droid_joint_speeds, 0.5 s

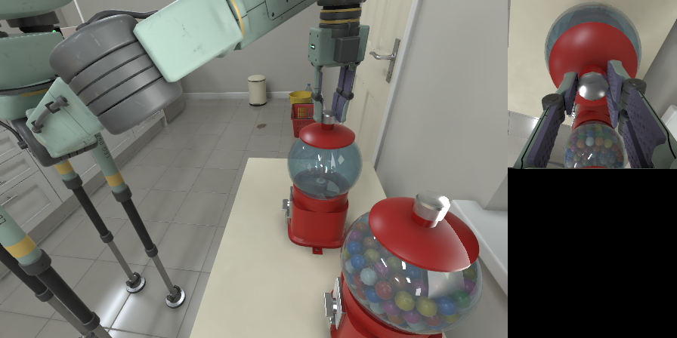R joints 18 112 -78 75 -71 107 -59, 742 215 330, 0 1 -100, 86 52 0, 30. Torso joints 603. Base. Camera 786 -268 520, -34 75 -57, 93 37 -6

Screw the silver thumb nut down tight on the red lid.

[0.02, 0.12, -0.16, 0.01, 0.14, -0.12, 1.35, 0.78, -0.001, 0.000, 0.000, 0.000]
